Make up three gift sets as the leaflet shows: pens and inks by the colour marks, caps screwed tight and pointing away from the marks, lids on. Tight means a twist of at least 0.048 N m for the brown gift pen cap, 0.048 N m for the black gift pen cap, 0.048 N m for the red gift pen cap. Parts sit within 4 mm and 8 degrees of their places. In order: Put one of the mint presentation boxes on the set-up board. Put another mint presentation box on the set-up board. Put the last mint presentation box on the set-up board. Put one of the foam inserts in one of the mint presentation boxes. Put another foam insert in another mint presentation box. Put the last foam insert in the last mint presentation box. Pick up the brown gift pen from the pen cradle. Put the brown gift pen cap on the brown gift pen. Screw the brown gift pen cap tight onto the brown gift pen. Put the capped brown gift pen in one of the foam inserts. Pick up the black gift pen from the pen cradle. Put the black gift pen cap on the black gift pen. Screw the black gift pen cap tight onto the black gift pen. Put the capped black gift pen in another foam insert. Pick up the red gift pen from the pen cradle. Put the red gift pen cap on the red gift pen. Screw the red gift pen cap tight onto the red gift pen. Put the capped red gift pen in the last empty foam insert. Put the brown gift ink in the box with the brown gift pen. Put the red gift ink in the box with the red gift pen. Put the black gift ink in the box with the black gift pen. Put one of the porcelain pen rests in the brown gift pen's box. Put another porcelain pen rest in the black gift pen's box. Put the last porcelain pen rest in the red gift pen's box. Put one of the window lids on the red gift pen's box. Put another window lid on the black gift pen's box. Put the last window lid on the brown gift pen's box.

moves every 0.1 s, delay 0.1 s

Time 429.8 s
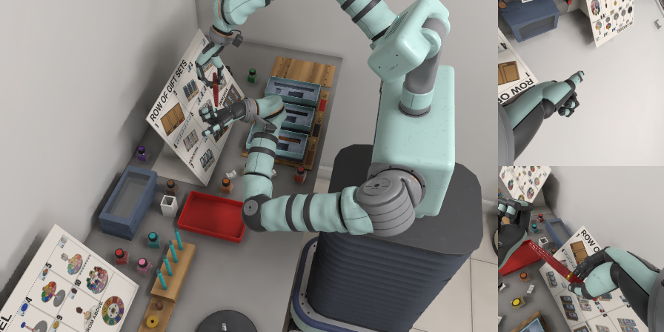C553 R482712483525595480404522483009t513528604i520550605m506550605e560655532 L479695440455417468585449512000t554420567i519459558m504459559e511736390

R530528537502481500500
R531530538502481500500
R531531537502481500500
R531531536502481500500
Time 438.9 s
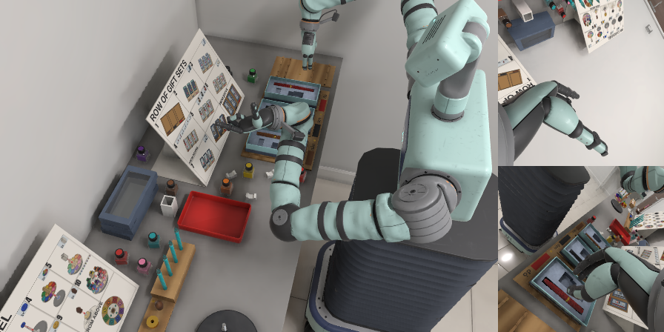C553 R554750548508598519474520406019t513523605i520555605m505555605e621679556 L495695434455417468585449512061t513511603i513411604m505463562e527736385

L499499499
L501498498501500500500
L494501496506502497500
L475510493517506491500e500500500
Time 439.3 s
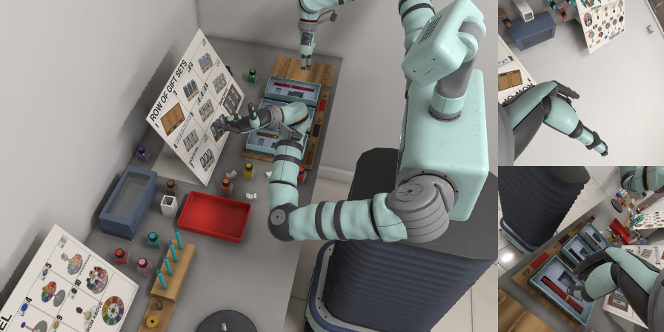C553 R553750548508598519474520405019t513523605i520555605m505555605e622679556 L493696434453419465584447510061t513511603i513411604m505463562e527736385

L455523488532509483500e500500499
L442537485548510476500e500501499
L441551486565507470500e501502498
L451559492579501467500e501503497
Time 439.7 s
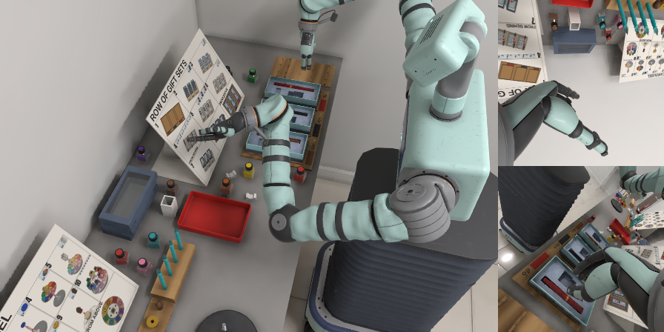C553 R553750548509598519474520405019t513523605i520555605m505555605e621679556 L472710429431463438566433466061t513511603i513411604m505463562e527736384

L466557502587493465500e501503495
L481544512588486464500e501504494
L491524517581482464500e501504493
L496506516569482467500e501504494
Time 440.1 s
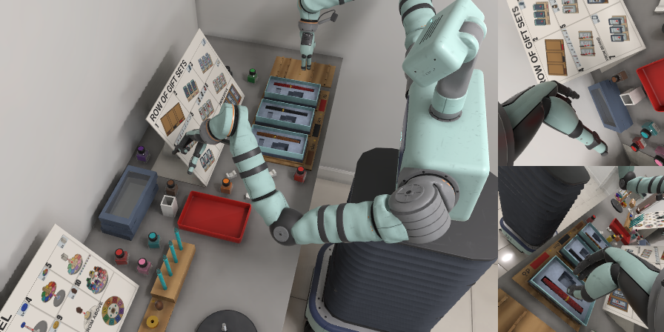C553 R553750548508598519474520405019t513523605i520555605m505555605e622679556 L460737434459585467556495417061t513511603i513411604m505463562e528738382

L498495511552486474500e501503495
L499492505532491484500e501502496
L500495501514496493500
hold
